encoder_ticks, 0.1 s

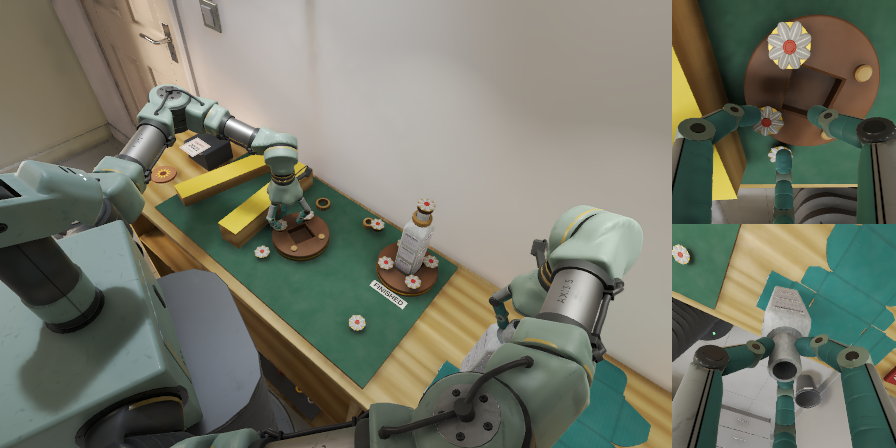R joints 122 29 -121 59 -96 112 -121, 601 -284 318, 0 0 -100, 30 -95 0, 23, tips 0 -19 146, 17 11 146, -16 11 146. L joints 97 58 -107 111 -119 94 -17, 453 314 95, 1 0 -100, 75 -66 1, 52, tips 0 34 146, 29 -17 146, -30 -18 147. Torso joints 325. Base. Camera 180 -366 898, 36 55 -75, 86 -50 4
3432,2379,669,2724,955,3328,672,23,0,-19,146,17,11,146,-16,11,146,3153,2711,836,3315,693,3116,1859,52,0,34,146,29,-17,146,-30,-18,147,325,0,0,2048

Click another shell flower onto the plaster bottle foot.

3432,2379,669,2724,955,3327,673,8,2,0,137,-9,-4,130,8,-2,130,3167,2752,804,3468,662,3103,1863,52,0,34,146,29,-16,146,-30,-18,147,326,0,0,2048
